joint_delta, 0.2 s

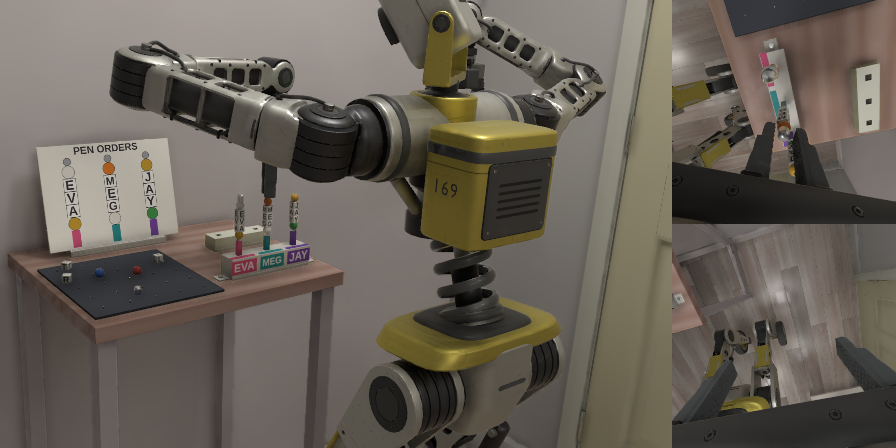R joints 110 72 -70 128 -59 115 -116, 278 -275 271, 0 0 -100, 0 -100 0, 110. L joints 104 34 -95 114 102 -88 145, 373 94 153, 0 0 -100, 91 -41 0, 21. Torso joints 378. Base. Camera -796 860 501, 75 -60 -28, -61 -79 6

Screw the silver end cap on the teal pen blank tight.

L500500500500500500500488 B500500500
